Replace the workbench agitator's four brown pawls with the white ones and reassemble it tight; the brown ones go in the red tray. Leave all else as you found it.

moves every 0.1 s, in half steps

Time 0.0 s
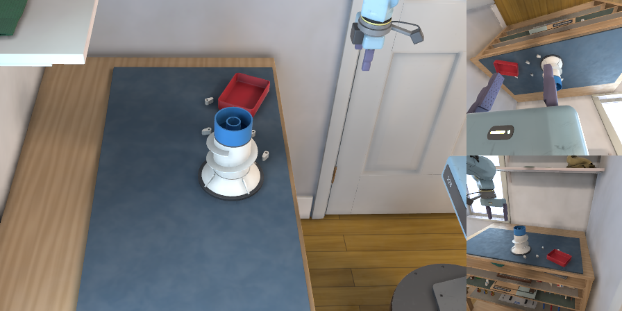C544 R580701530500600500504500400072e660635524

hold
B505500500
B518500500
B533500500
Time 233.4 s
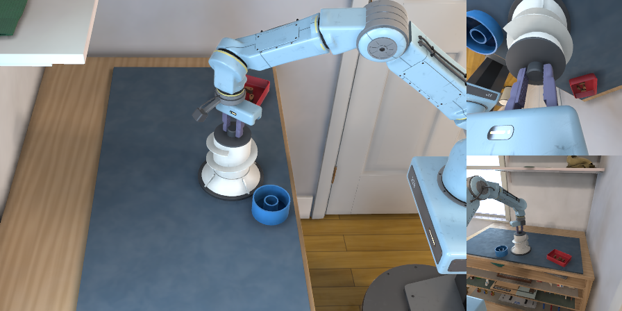C544 R507750531499600500418499557025e581669515

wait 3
R500498500
hold
R500500500
R500502500500500500510
R502502499500500500507
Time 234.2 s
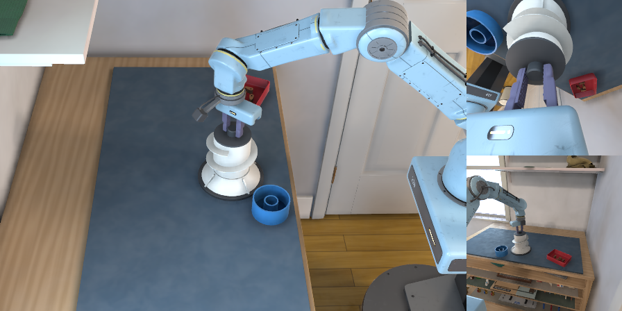C544 R507750531499600500418499557029e581669515

hold
hold
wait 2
R497500503
R495496503
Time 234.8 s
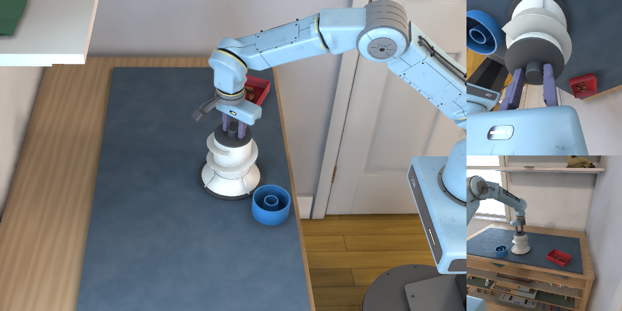C544 R507750531499600500418499557032e581669515

R497486503
R500476500
R505468495500496500500
R510466485500490500508
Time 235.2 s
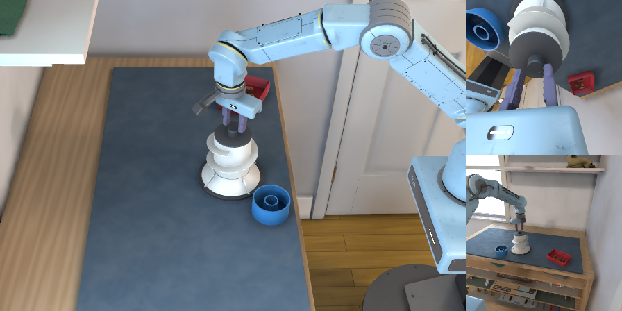C544 R507745531499600500417499555032e582667515

R527478462500476500500
R543492439500460500500
R555506421500450500500
R560516413499444498500
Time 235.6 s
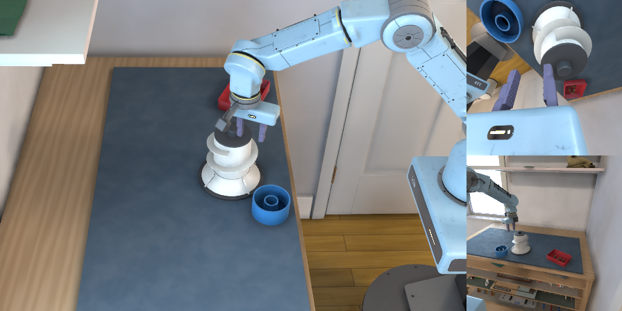C544 R517744517499600500404499527040e590660511

R560536415499446498500
R554556425500452500500
R543578443500462500500
R530592459500474500500
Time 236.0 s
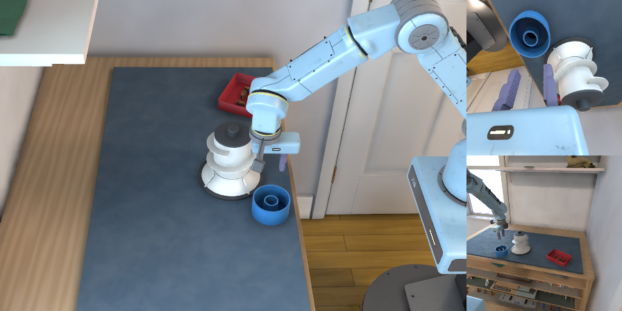C544 R527758502499600500400499495040e593657506

R517598477499486498500e463534493
R506588492e460538498
R502562499500498500500e471530500
R500532500e485516500
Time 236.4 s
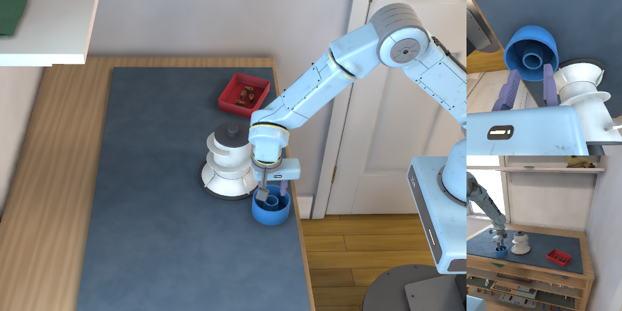C544 R528774500500600500401500490040e586664505

hold
hold
R500500500
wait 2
R500508500
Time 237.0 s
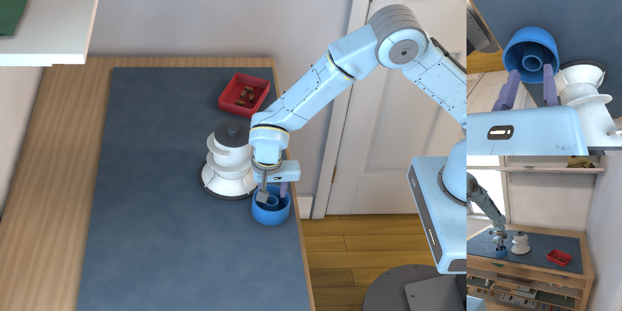C544 R528775500500600500400500490040e585665505

R502518499
R502526501
R502530501
R500526500
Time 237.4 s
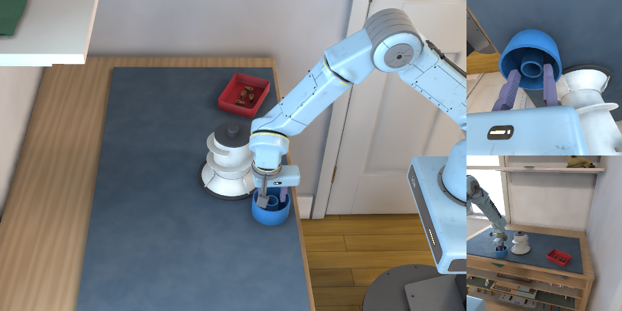C544 R529780500500600500400500490040e583668504

R502520499
R504514499
R504510501
hold
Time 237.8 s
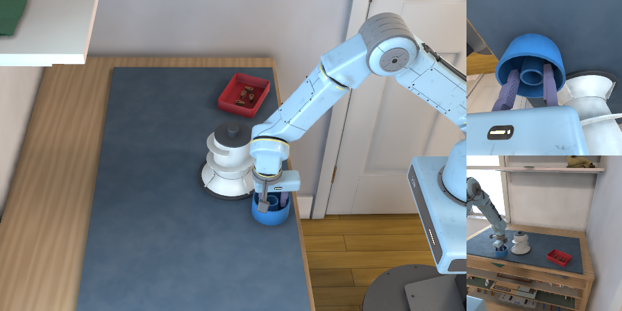C544 R529783500500600500400500490040e581669504

hold
R500500500500500500460
hold
hold
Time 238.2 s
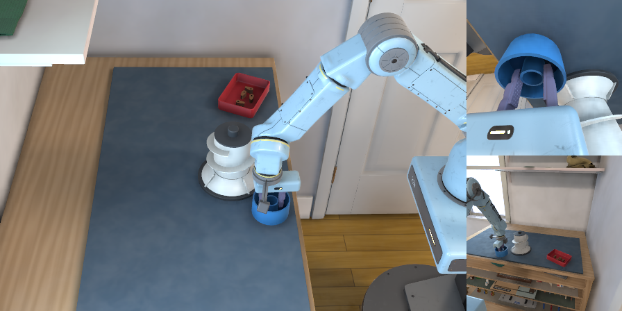C544 R529783500500600500400500490033e581669504

hold
hold
hold
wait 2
R500494500
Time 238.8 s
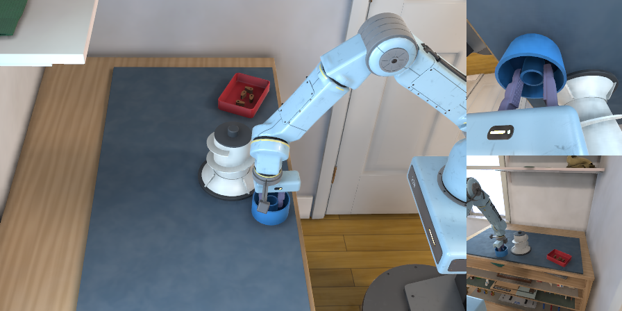C544 R529783500500600500400500490032e581669504

R500484500
R500462500
R500440500
R500418500
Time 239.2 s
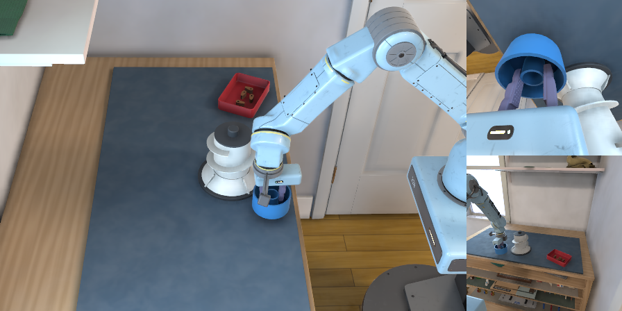C544 R529776500500600500401500490032e585665504

R500402500
R498398501
R495398505
R484402517
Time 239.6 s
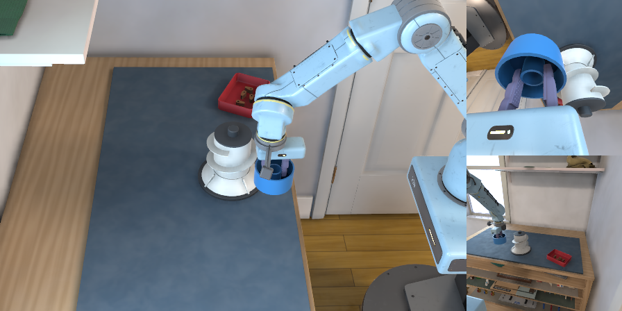C544 R529754501500600500401500490032e595655506

R473412532
R456434551
R443456565
R435478575
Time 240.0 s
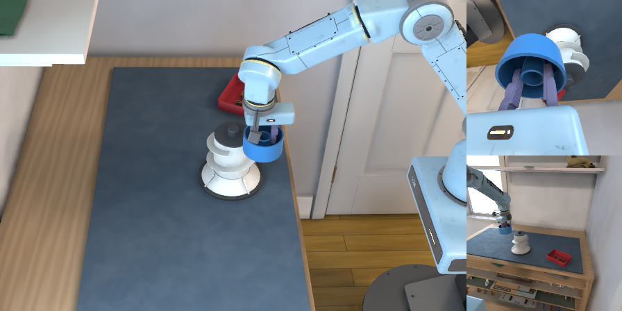C544 R520739511500600500400500490032e595655510

R435494575
R440500570
R448502560
R465508540
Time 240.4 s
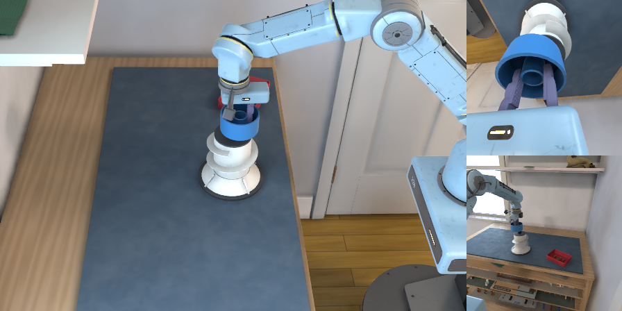C544 R508738526500600500400500490032e585664517

R482512519
R493508506
hold
hold
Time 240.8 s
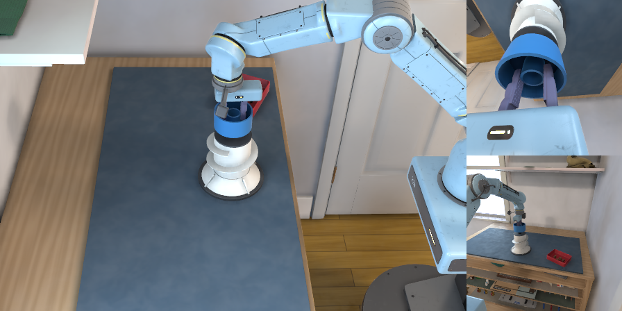C544 R505740529500600500400500490032e583666519

hold
hold
R502502499
R502506499e500500506
R502508499e498502507
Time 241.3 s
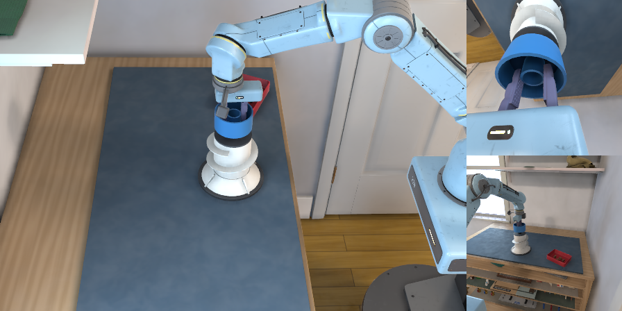C544 R506740529500600500400500490032e583666519

R500510500e497502503
R499512498
R499512498
R500514500
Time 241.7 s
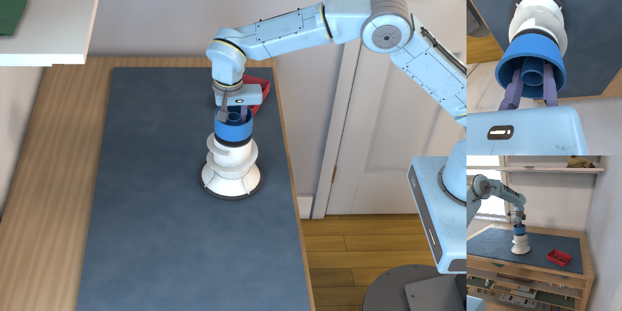C544 R505743529500600500400500490032e583667520

R500516500
R500522500
R500528500
R500536500
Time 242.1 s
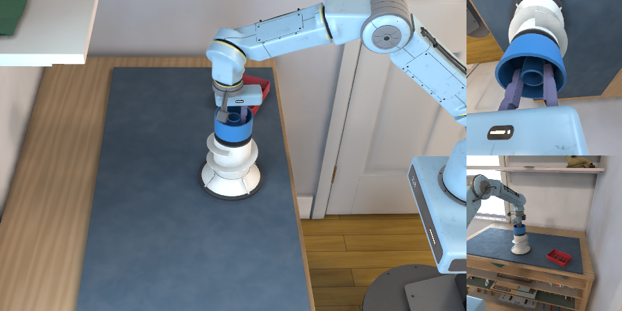C544 R506744529500600500400500490032e582667520

R500532500
R500526500
R500524500
R498524501
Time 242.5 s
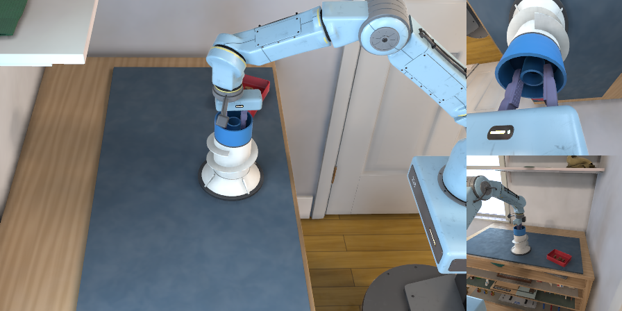C544 R506746529500600500400500490032e582668520

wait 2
R500522500
R500520500
R500514500
R498508501
R498504501
R500502500500500500510
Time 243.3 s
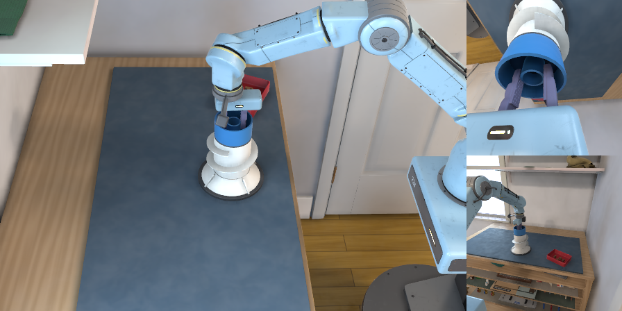C544 R506746529500600500400500490032e582668520

R500502500500500500508
hold
hold
hold
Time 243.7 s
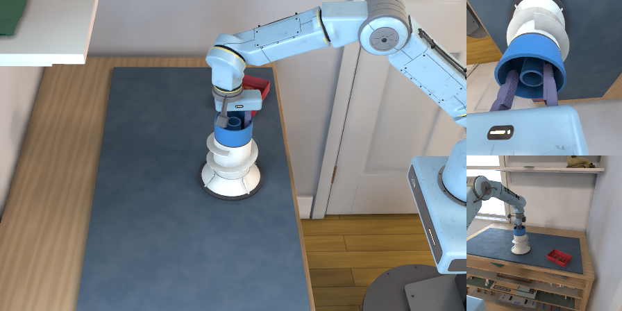C544 R506746529500600500400500490042e582668520

hold
hold
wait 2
R496500501
R494496500
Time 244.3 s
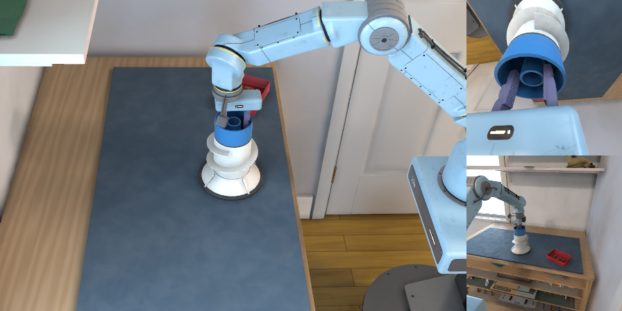C544 R505746529500600500400500490040e582668520

R496490499
R500480500
R504454501
R510430499500500500531
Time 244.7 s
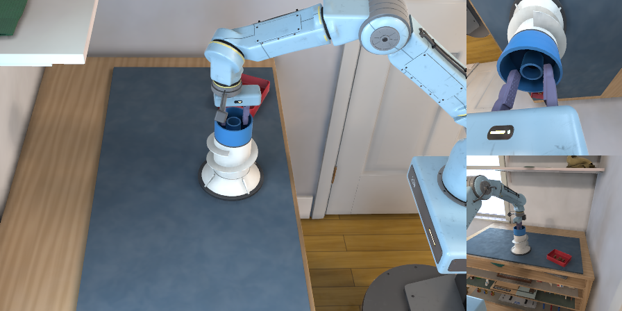C544 R505741529500600500400500490040e583667519

R530416496
R551416497
R567434496
R571458495
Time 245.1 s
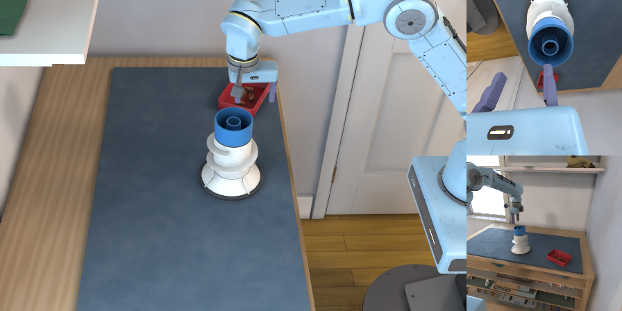C544 R515724528500600500400500490072e594656518

R555480496
R532494497
R512500499
hold
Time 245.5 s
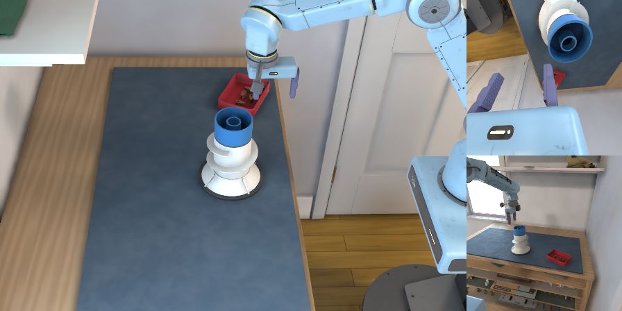C544 R523722527500600500400500490071e601650518

R500500500
hold
hold
hold
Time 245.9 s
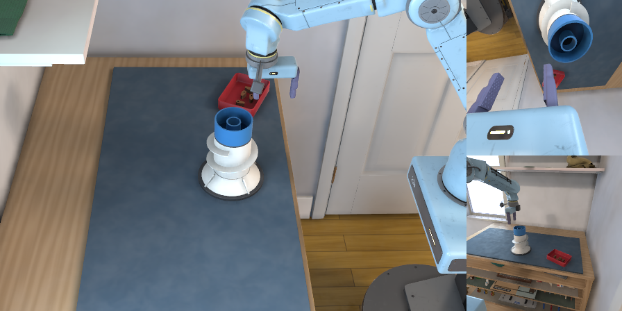C544 R523722527500600500400500490071e601650518

hold
hold
hold
hold
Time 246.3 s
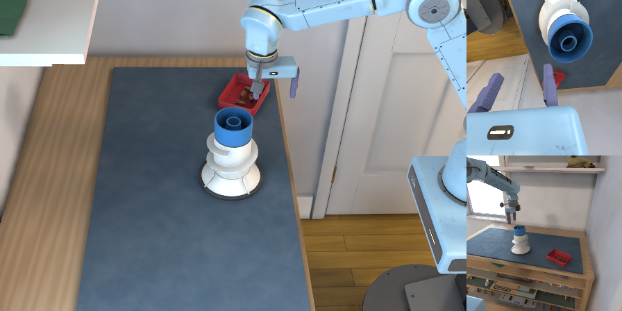C544 R523722527500600500400500490071e601650518

done
